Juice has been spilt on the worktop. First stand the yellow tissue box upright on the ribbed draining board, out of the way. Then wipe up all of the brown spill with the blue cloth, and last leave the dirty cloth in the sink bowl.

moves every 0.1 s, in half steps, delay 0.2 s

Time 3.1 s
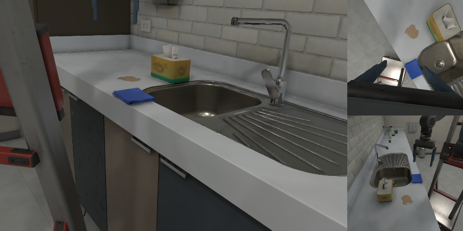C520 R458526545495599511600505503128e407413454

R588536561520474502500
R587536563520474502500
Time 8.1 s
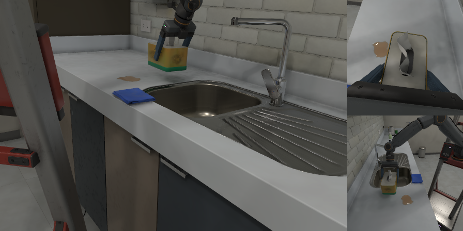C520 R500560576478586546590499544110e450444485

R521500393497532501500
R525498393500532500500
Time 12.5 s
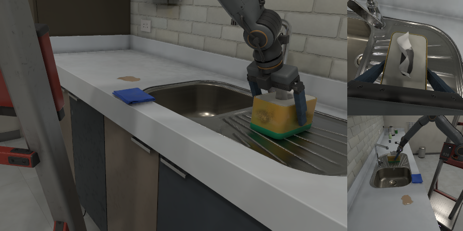C520 R583578461540587530560500420128e474448436

R491488495497500503500
R479468487493500510500
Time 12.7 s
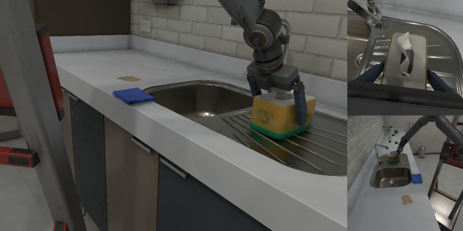C520 R583578461540587530560500420128e474448436

R465442477488500519500
R456424467481500526500
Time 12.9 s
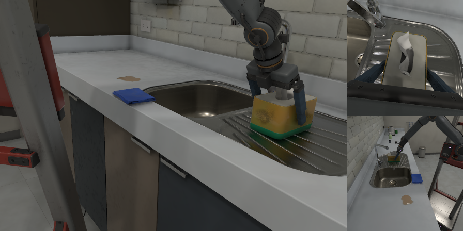C520 R581575460537589528560500420128e472446436

R441418469478500529500
R426424481478500529497
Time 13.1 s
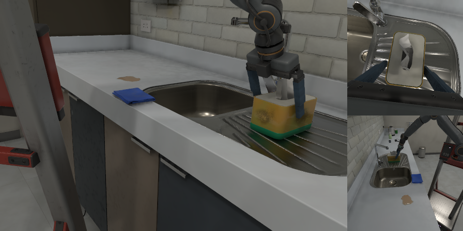C520 R576567456529593522560500420128e468441436

R414448507482502524500
R407480536489502515495
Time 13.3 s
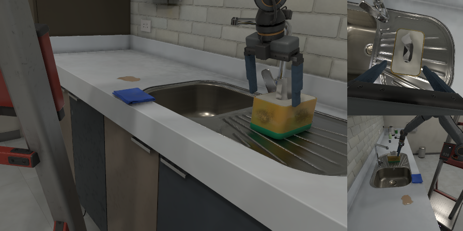C520 R567557454518597514560500420128e464437437

R405504556493502510500
R405514562496502507494
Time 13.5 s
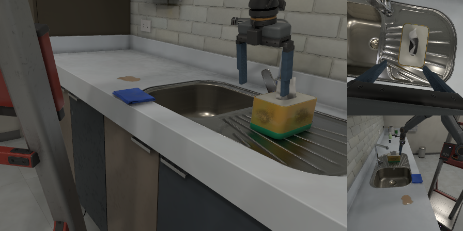C520 R559556457515598510559500419123e458433440

R405516562498500508500
R405514562498502508489
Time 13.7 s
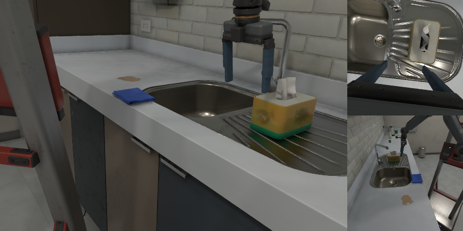C520 R549558464513599508558499419117e453429443

R407514563
R407514563498502506489
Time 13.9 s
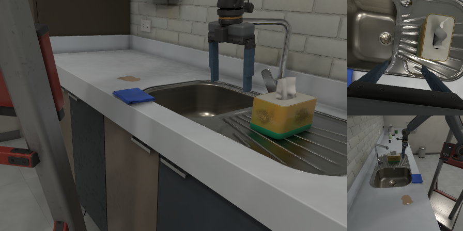C520 R537560472510599507558500418106e449427445

R407514561498502508500
R407514563496500507488
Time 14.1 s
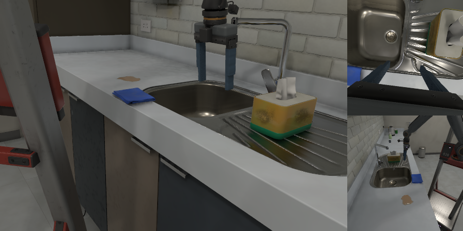C520 R527561479508599506557500418095e444424448

R407514561496500505500
R407514563498502506490
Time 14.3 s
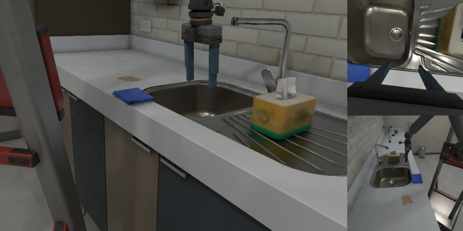C520 R517563485507600504557499418083e440423451

R407516561498502508500
R407516561498502508492
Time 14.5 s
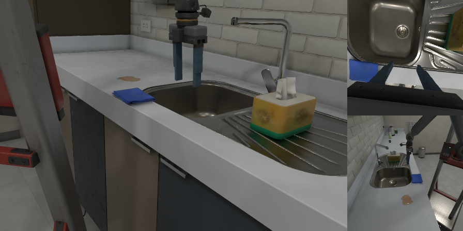C520 R507564492505600503556500417073e436421453

R410518560498502506500
R415520557499502504496
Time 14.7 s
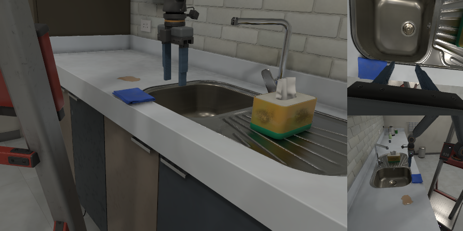C520 R500566497503600502556500417065e433421456

R422524553499500504500
R427528551501500504500
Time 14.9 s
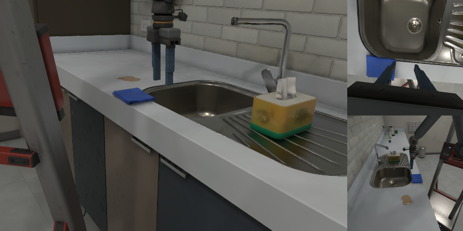C520 R491568503502600501555499417061e430420459

R432530548
R437532541
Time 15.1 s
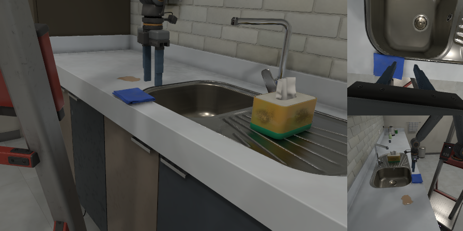C520 R483571508501600500555500417061e428421462

R447530534499500502500
R460526527
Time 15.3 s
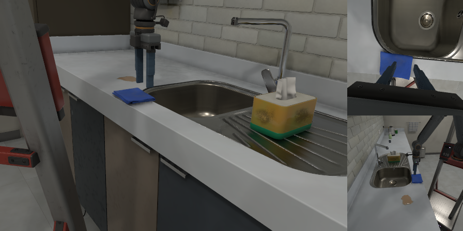C520 R476574513501600501555500417061e427421465

R476516517
hold
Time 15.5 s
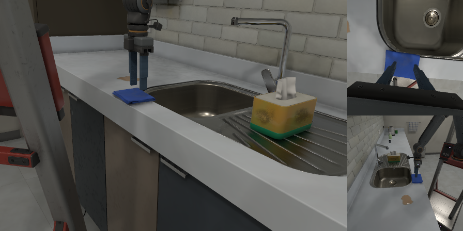C520 R472577516501600500555499416061e427422468

hold
hold
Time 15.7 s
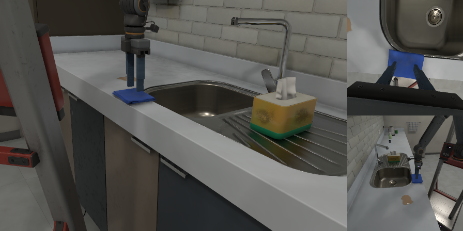C520 R470578517500600500555500417061e427423469

hold
R500502500
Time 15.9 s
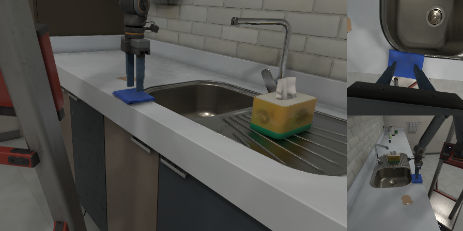C520 R471578516500600500555500417061e427423469

R501506498
R499508497
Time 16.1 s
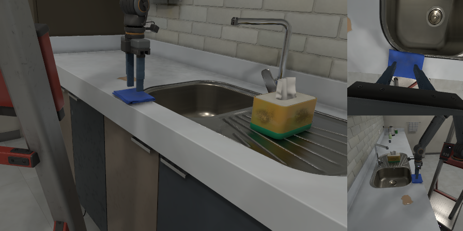C520 R471578516500600500555500417061e427423469

R499510497500502500500
R499510497
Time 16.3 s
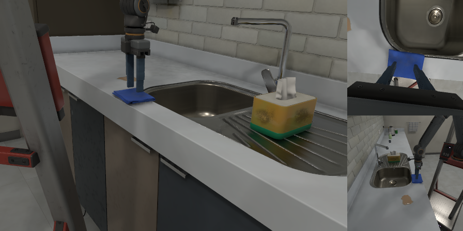C520 R470579516500600500555500416061e427423469

R501512496
R501512496
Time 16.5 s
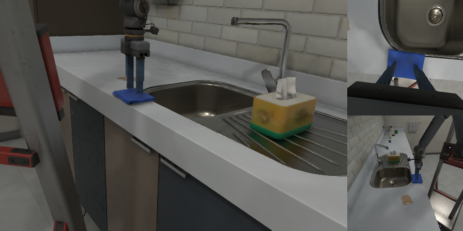C520 R470580516500600500554500416061e428423470

R501512498
R498510499
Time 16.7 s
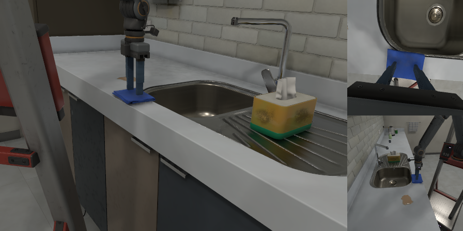C520 R471581515500600500554500416061e429424470

R499510502
R499510502
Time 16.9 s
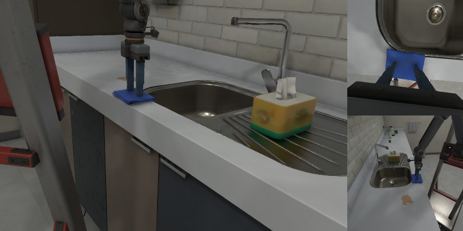C520 R470582515500600500554500416061e429424471

R500512500
R500512500500502500497
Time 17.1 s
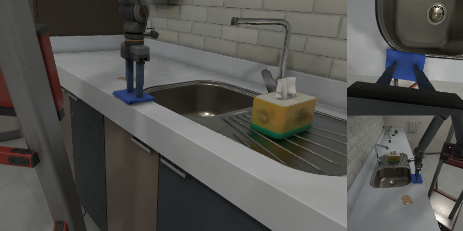C520 R470584515500600500554500416061e430425472

R500512500
R500500500500500500500
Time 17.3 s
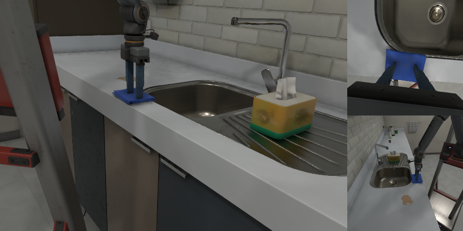C520 R470584515500600500554500416061e430425472

hold
hold
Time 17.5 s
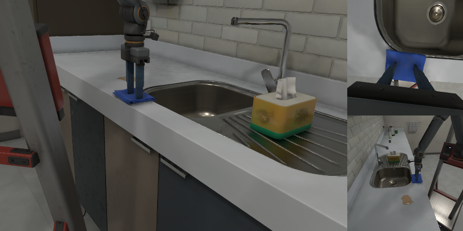C520 R470584516500600500554500416058e430425472

hold
hold
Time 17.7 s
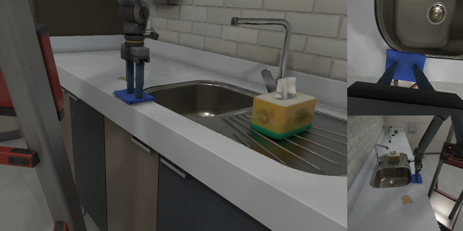C520 R470584516500600500554500416058e430425472

hold
R498502499500500500503
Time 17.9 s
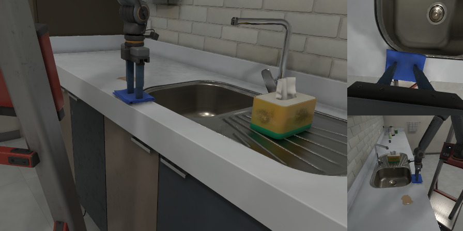C520 R470584516500600500554500416058e430425472

hold
R499504497500500500490
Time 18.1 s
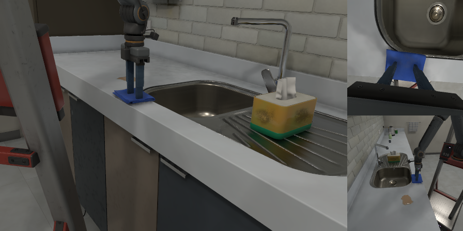C520 R470584516500600500554500416058e430425472

hold
R500504500500500500490
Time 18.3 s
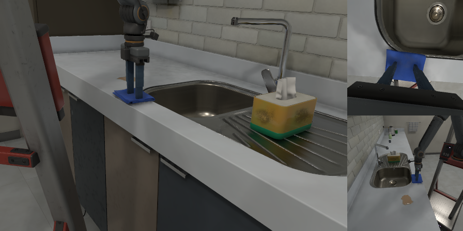C520 R470584515500600500554500416061e430425472

R498504499499500502490
R498504499499500502490
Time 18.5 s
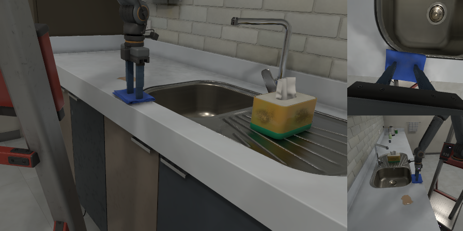C520 R470584515500600501554500416049e430425472

R500506500500500500490
R500506500500500500490
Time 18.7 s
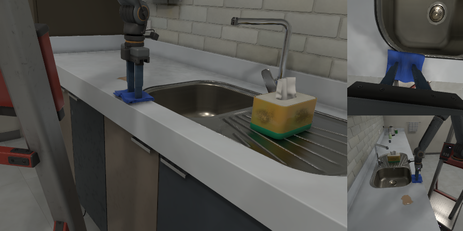C520 R470584515500600500554501416048e430425472

R499504497500500500490
R499504497500500500490
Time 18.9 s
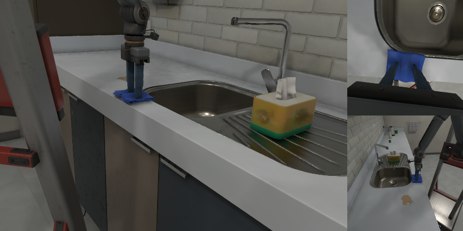C520 R470584516500600501554500416039e430425472

R498506499500500500490
R500506500500500500490
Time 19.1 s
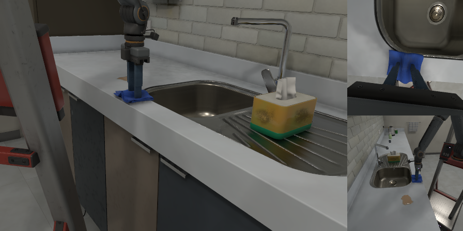C520 R470584515500600501554501416040e430425472

R498504499500500500490
R499504497499500502490
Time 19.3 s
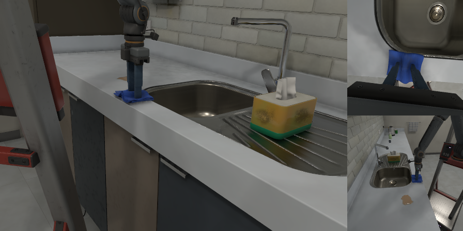C520 R470584515500600501554501416035e430425472

R499506497499500502490
R498506499500500500490
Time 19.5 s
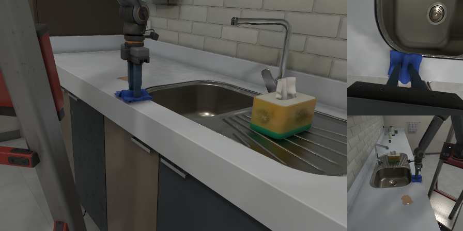C520 R470584515500600501554501416030e430425472

R498504499498500499490
R498506499498500499490
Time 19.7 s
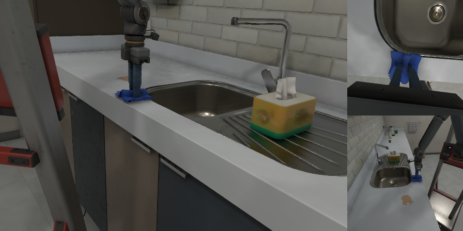C520 R470584515500600501554501416020e430425472

R498506499500500500490
hold
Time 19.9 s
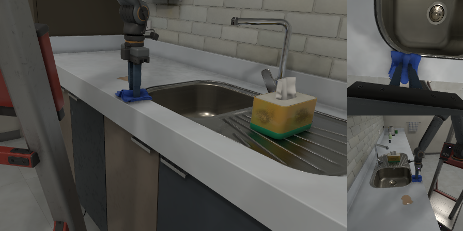C520 R470584515500600500554500416021e430425472

hold
R498506499499500502493
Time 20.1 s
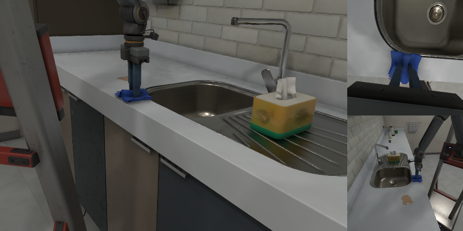C520 R470584515500600501554500416014e430425472

R498506499499500502493
R498506499500500500494
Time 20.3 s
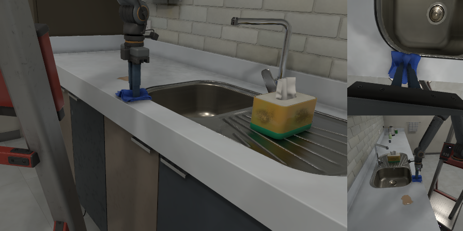C520 R470584515500600501554500416012e430425472

R498506499500500500494
R498506499500500500494
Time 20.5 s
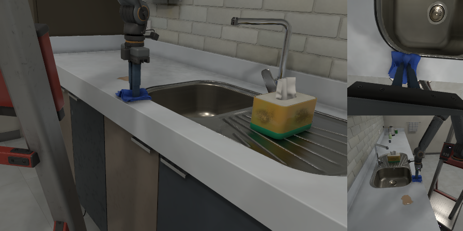C520 R470584515500600501554500416012e430425472

hold
R498488508
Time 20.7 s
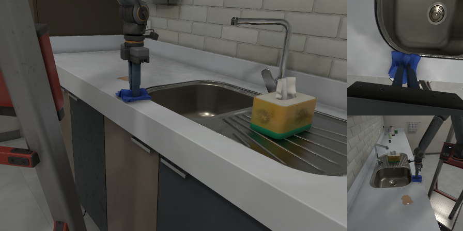C520 R470584515500600501554500416012e430425472

R497464518
R494444544499498502495
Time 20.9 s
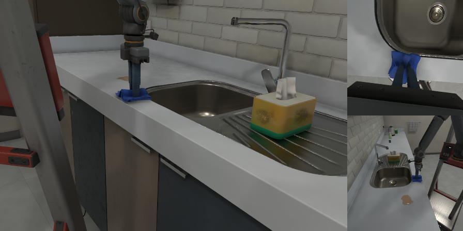C520 R470582516500600501554500416010e429425471

R492438571499498502495
R490454593500498500495
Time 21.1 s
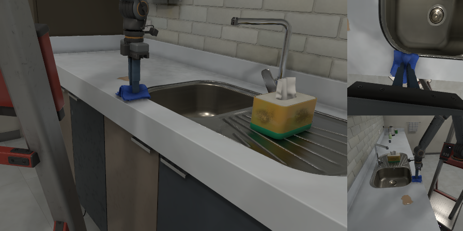C520 R470577520500600501554501416010e427423470

R488476605500496500500
R487492613500494500500
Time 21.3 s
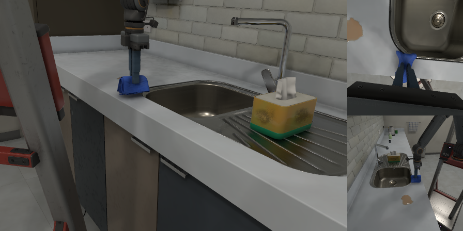C520 R468571532500600500555500417010e425423473

R487498615500494500500
R487504613502496501500
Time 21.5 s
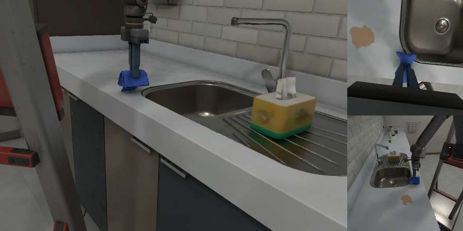C520 R467571541500600499557499418010e425426479

R489510610502496501500
R490528591502496501500
